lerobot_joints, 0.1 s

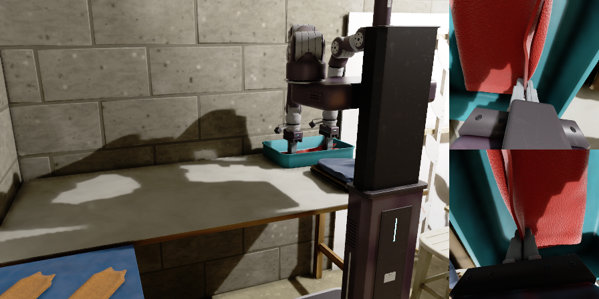R joints 1 79 9 83 -1 7 90, 453 -196 843, 1 0 -100, 100 0 1, 8. L joints -25 76 22 63 -1 18 -65, 446 7 841, 0 0 -100, -100 1 0, 8. Torso joints 909. Base. Camera -1043 874 1342, 91 -32 -27, -34 -94 -2
{"right_j1.pos": 0.9, "right_j2.pos": 79.4, "right_j3.pos": 9.0, "right_j4.pos": 83.4, "right_j5.pos": -0.7, "right_j6.pos": 7.5, "right_j7.pos": 90.0, "right_grip.pos": 8, "left_j1.pos": -25.3, "left_j2.pos": 76.4, "left_j3.pos": 22.4, "left_j4.pos": 62.8, "left_j5.pos": -0.5, "left_j6.pos": 18.4, "left_j7.pos": -64.6, "left_grip.pos": 8, "t1.pos": 908.9, "forward.pos": 0.0, "left.pos": 0.0, "turn_left.pos": 0.0}

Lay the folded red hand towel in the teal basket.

{"right_j1.pos": 0.9, "right_j2.pos": 79.6, "right_j3.pos": 9.1, "right_j4.pos": 83.4, "right_j5.pos": -0.7, "right_j6.pos": 7.5, "right_j7.pos": 90.0, "right_grip.pos": 5, "left_j1.pos": -25.2, "left_j2.pos": 76.7, "left_j3.pos": 22.2, "left_j4.pos": 62.5, "left_j5.pos": 0.5, "left_j6.pos": 19.0, "left_j7.pos": -65.6, "left_grip.pos": 6, "t1.pos": 908.9, "forward.pos": 0.0, "left.pos": -0.1, "turn_left.pos": 0.0}
